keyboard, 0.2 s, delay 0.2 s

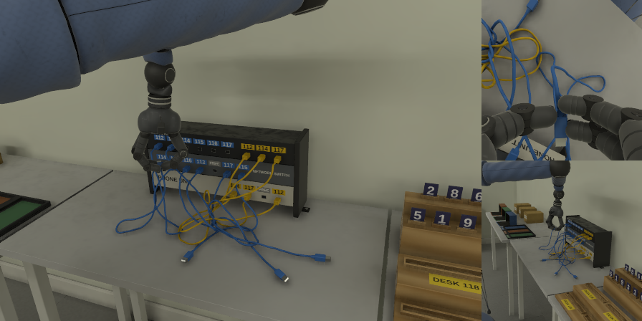R -242 447 1006, -12 99 -3, -98 -12 -17, 4, tips 0 -17 159, 15 5 160, -15 15 160. Base. Camera 624, -1 39 92, 100 4 0

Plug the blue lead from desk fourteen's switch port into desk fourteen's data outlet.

> d8 r5 w19 e12 x4
